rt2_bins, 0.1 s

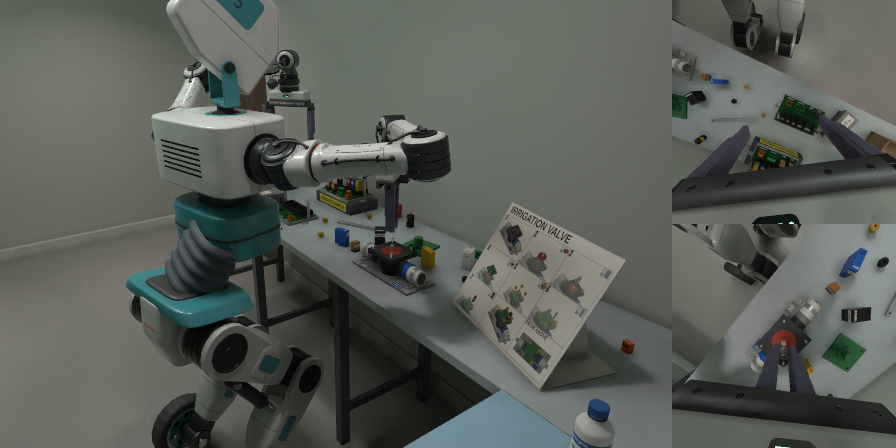R 344 -307 143, 0 0 -100, 93 36 0, 16. L 434 175 288, 0 0 -100, -33 94 0, 128. Base. Camera -624 -1027 616, 67 64 -36, 68 -73 -2

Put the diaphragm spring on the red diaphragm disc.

0 128 128 120 128 128 128 229 128 128 128 128 128 128 0 128 128 128
